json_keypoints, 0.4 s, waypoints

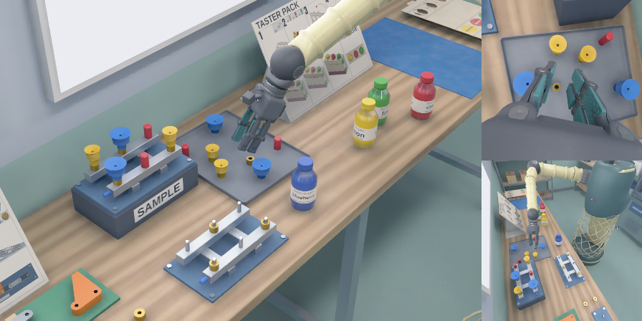R 864 -25 881, 33 33 -88, 70 -71 0, 32. Camera 267 1372 1996, 32 -72 -61, -92 -40 0
{"arm": {"points": [823.8, -63.9, 987.4, 845.6, -6.4, 881.2, 881.9, -43.4, 881.3]}}

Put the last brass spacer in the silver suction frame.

{"arm": {"points": [822.5, -64.6, 942.3, 844.4, -7.0, 836.1, 880.7, -44.0, 836.2]}}
